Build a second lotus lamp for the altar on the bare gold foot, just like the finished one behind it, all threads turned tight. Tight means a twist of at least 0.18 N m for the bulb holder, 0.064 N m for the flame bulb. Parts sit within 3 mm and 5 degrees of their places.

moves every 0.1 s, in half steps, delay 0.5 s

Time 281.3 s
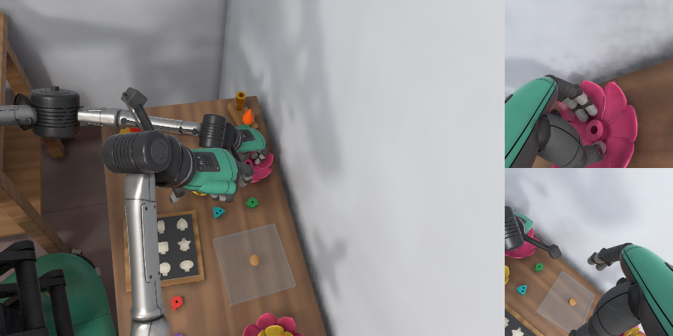C561 R509663324500600500593501537096t515488623i524605624m506606625r490540566l479539560e488654240 L533732378500600500417500445034t515478624i523429625m506428625r490459566l478461559e428690376

Lt500501500m500499500
Lt500495499m500502499r500500499
Lt501489497i499504499m500504498r500500497l501500497
hold
Lt501492498i500503499r500500497
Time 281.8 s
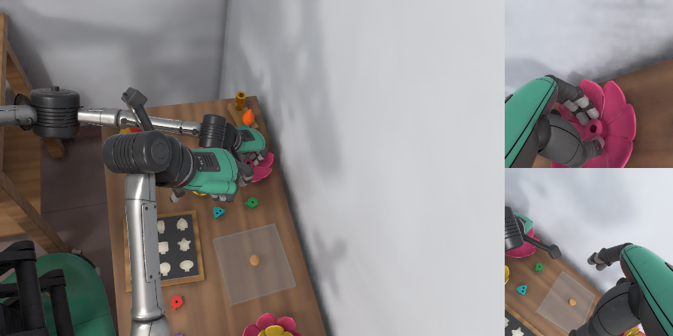C561 R509663324500600500593501537096t515488623i524605624m506606625r490540566l479539560e488654240 L533732378500600500417500445022t515472624i524435625m506435625r490459566l478461559e428690376

Lt501492498i500504499r500500497l501500498
Ll501500498
Lt500491498i499505499m500505499r500500497l500500498
Lt500490498r500500497l500500498
L496486499i499506498m500506498l500500498
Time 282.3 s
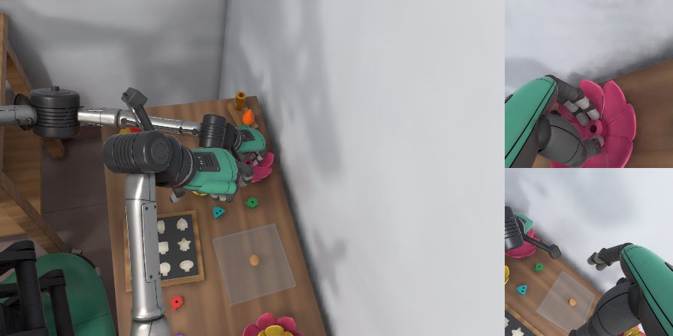C561 R509663324500600500593501537096t515488623i524605624m506606625r490540566l479539560e488654240 L533732378500600500417500445020t515470624i524436626m506435625r490460563l479461557e428690376

L494464501t501489497r500499497l500499498
L481440505l500499498
L462424510t501488496
L445416513t501487496r499499499l500499499
L439412514t501486496i499506498m499507498e468486547
L433412515r499499499l500499499
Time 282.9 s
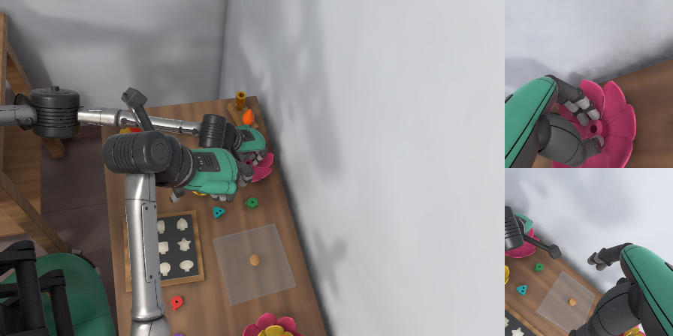C561 R509663324500600500593501537096t515488623i524605624m506606625r490540566l479539560e488654240 L533730377500600500417500445019t515470624i524437625m507436625r491460559l479461553e428689377

L428416517r500499499
L420428517
L412442520
L401460524
L395476525
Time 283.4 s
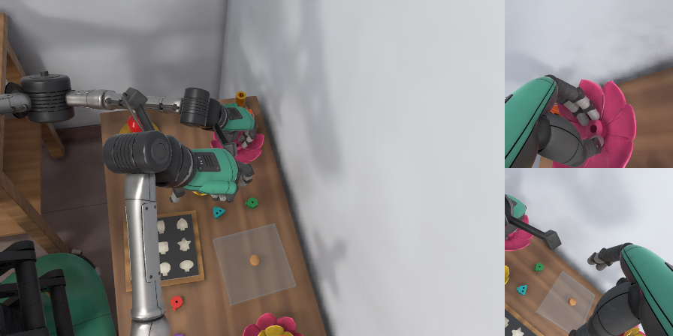C561 R509663325500600500593501537096t515488623i524605624m506606625r490540566l479539560e488654240 L521709380501600500417501445018t515470624i524437625m506436625r490458557l478459551e420687388

L393490525e412500544
L393498525e402494543
L392500527
L393500525
L407502521
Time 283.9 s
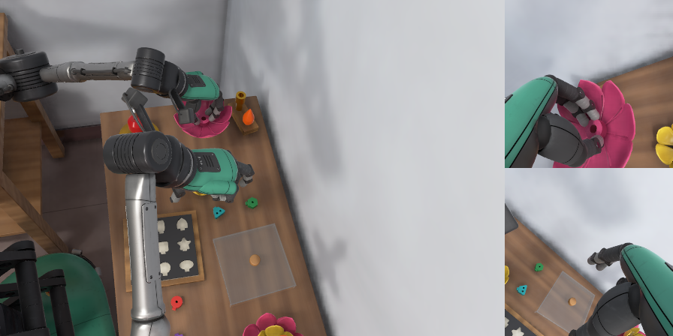C561 R509663324500600500593501537096t515488623i524605624m506606625r490540566l479539560e488654240 L499694385501600500417501445018t515470624i524437625m506436625r490458556l478458551e405687399

L433508515
L462510508
L485506504
hold
hold
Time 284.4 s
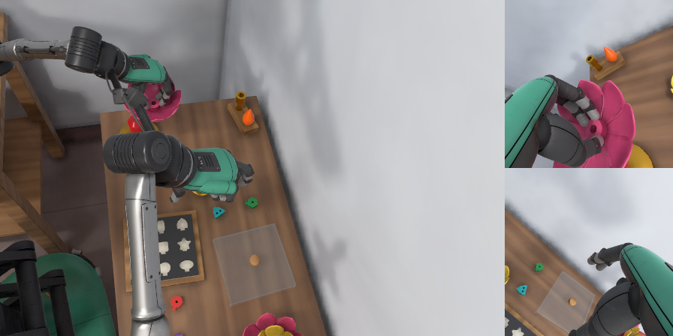C561 R509663325500600500593501537096t515488623i524605624m506606625r490540566l479539560e489654240 L471693392501600500417501445018t515470624i524437625m506436625r490458556l478458551e377683408

hold
L500510500501500504500
L500518500505500509500
L500518500
L500514500
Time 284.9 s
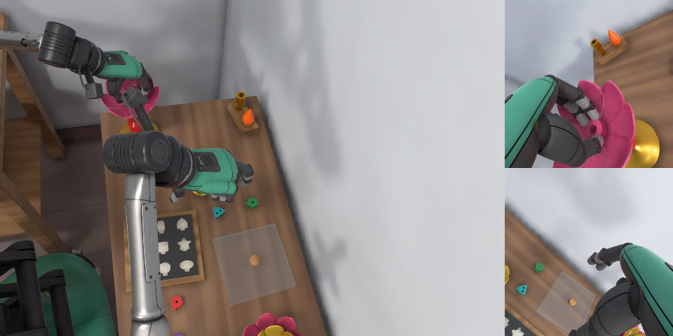C561 R509663324500600500593501537096t515488623i524605624m506606625r490540566l479539560e489654240 L464695393500600500417500445018t515470624i524437625m506436625r490458556l478458551e370680409

L498512500
L498510500500500498500
L496512497503500494500
L495516495505500493500
L495522495503500494500
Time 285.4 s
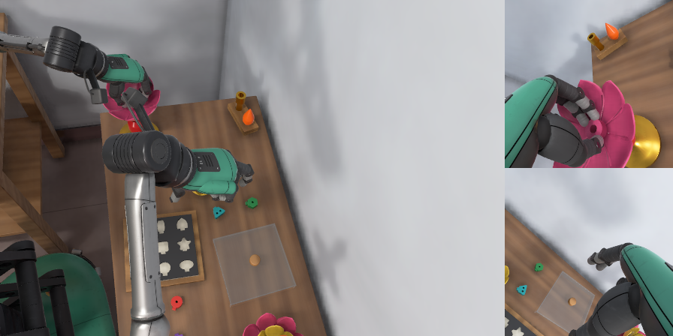C561 R509663325500600499593501537096t515488623i524605624m506606625r490540566l479539560e489654240 L464698394496600501417497445018t515470624i524437625m506436625r490458556l478458551e371681409

L496526497
L498532498
L498536498
L498538498
hold
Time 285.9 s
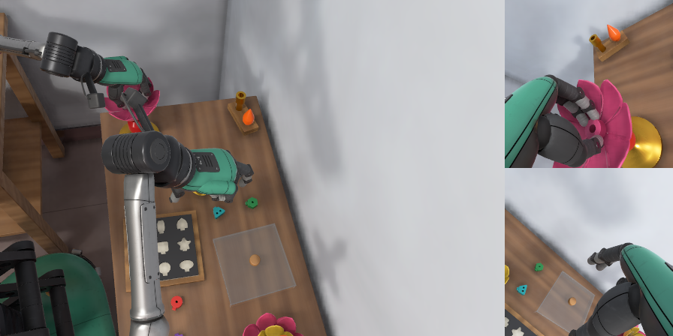C561 R509663324500600500593500537096t515488623i524605624m506606625r490540566l479539560e488654240 L463699394501600505417504445018t515469624i524437625m506436625r490458556l478458551e367680409

L498498500
hold
L500500500
L502512502497500506500
L504522503494500509500
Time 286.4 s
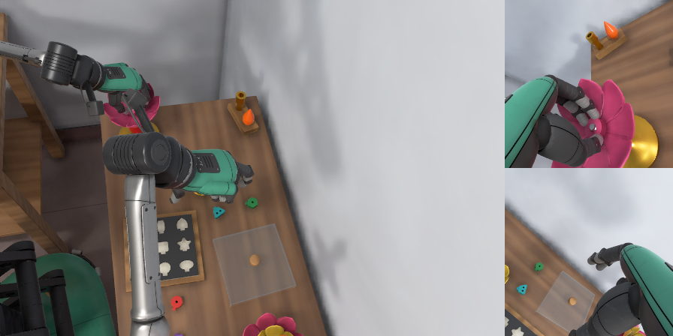C561 R510663325499600499593501537096t515488623i524605624m506606625r490540566l479539560e489654240 L463704393501600504417503445018t515469624i524436625m505436625r490458556l478458551e366680408

L504526503497500508500
L502524502t500491498i499506499m500505498
L500514502t500497499i500502499m500502499
Lt500500499i500499500m500499500
Lt500501500i500498500m500498500
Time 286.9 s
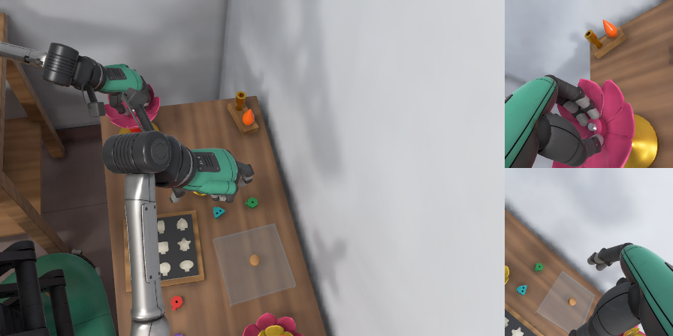C561 R509663324500600500593500537096t515488623i524605624m506606625r490540566l479539560e488654240 L463705393499600503417500445018t516469624i524436625m505436626r490458556l478458551e367682408

L500502500t500501500i500497500m500498500
Lt500502500i500497500m500497500
Lt500505500i500494500m500495500r500501501l500501501
Lt500506500i499493501r500503503
Lt500507501i499492501m501497500r500502506l500501504
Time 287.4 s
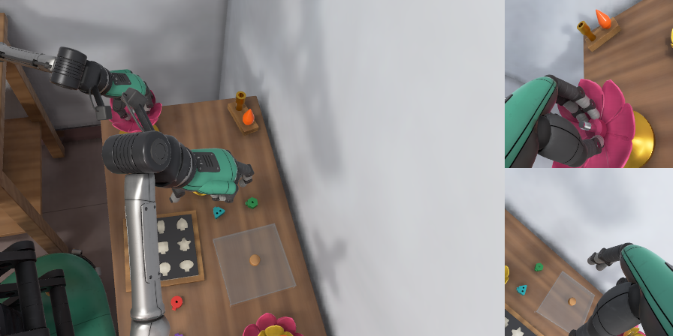C561 R509663324500600500593500537096t515488623i524605624m506606625r490540566l479539560e488654240 L463709393496600502417498445020t516471624i525435625m505435626r490458556l478458551e367683408

Lt499506501i499493501m501498500
L500498500t499505501l501501506
L500478500i500494501r500500502
L500454500t500503500r500500502l501501504
L505434495t500499500i501502500r500500502l500500502
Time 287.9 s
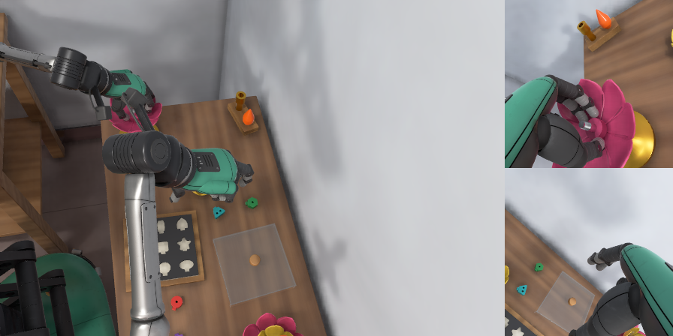C561 R509663324500600500593500537096t515488623i524605624m506606625r490540566l479539560e488654240 L463709393496600502417498445029t515475624i524431625m505430625r490460558l478459552e367683408

L514430488498496500500t500501500i501501500m500497500r500500502
L541452470498490500500t500507500i500495500m500491500r500500502
L569480452500484500500t500513500i500488500m500486500
L583496439500482498500t500516500i500484500m500483500
L586500435500480498500t500518500i500483500m500483500
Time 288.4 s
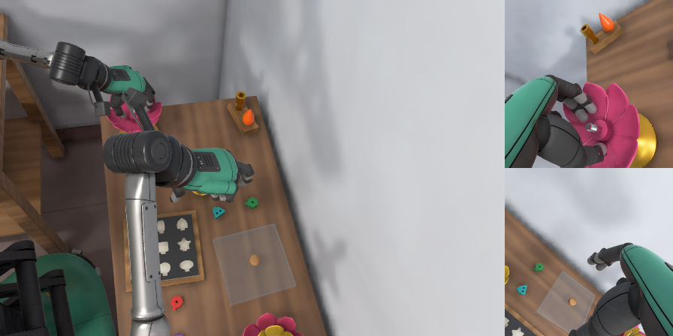C561 R509663325500600499593501537096t515488623i524605624m506606625r490540566l479539560e489654240 L464703394496600502417498445039t515480625i523424626m506429625r490460564l479461559e371682408

L581510438500480498500t500515500i500485500m500485500
L579520440501480496500i500491499
L574538445501482496500
L569554448500482498500
L560566455498482498500
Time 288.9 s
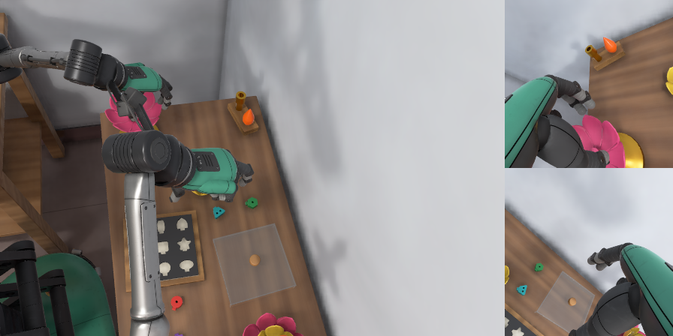C561 R509663325500600499593501537096t515488623i524605624m506606625r490540566l479539560e489654240 L479694383497600500424498435067t514494625i524411626m506412626r490460566l478461559e399688401

L550570464499484496500e527516460
L535562473501488496500
L523544483500492498500
L510524491
hold
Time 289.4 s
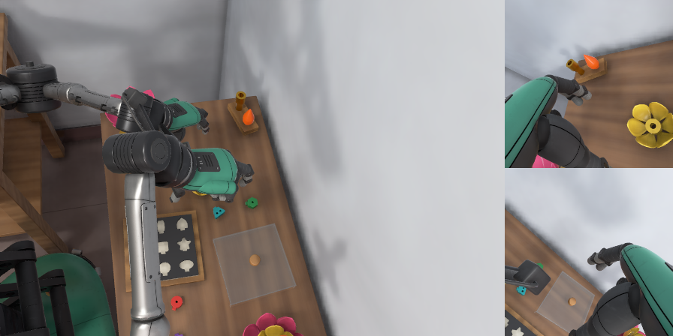C561 R509663324500600499593500537096t515488623i524605624m506606625r490540566l479539560e488654240 L498704368497600501436499423091t514506625i524400625m507400625r490460566l478461559e418691387

hold
L500500502
L500504500
L500520500
L500538498500500498500
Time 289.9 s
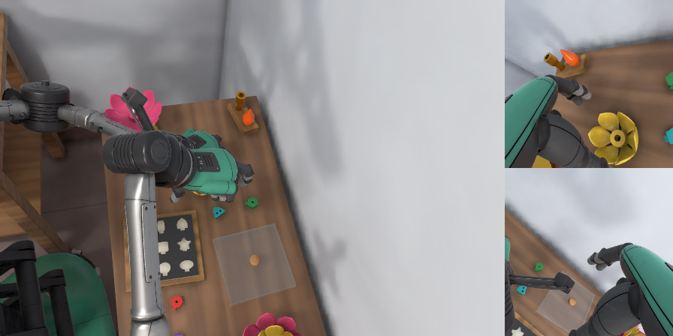C561 R509663324500600499593501537096t515488623i524605624m506606625r490540566l479539560e488654240 L506715363499600500443500418091t515506625i524400625m507400625r490460566l478461559e421693382

L500544500
L500538500
L498532500498500500500
L498528500
L500516500
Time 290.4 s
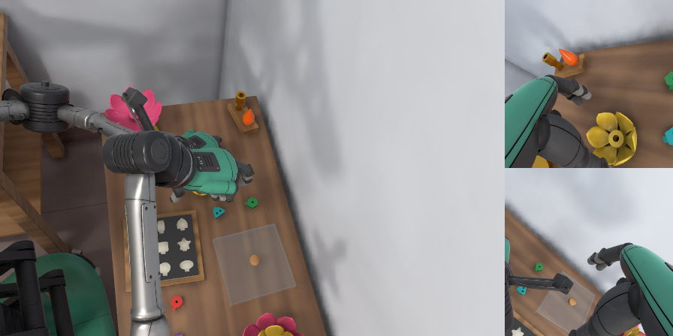C561 R509663324500600500593501537096t515488623i524605624m506606625r490540566l479539560e488654240 L506718363499600500443500418091t515506625i524400625m507400625r490460566l478461559e419695381

L500506500
hold
Lt500499500i500504500m500502500
Lt500497500i500506500m500505500
Li500506500
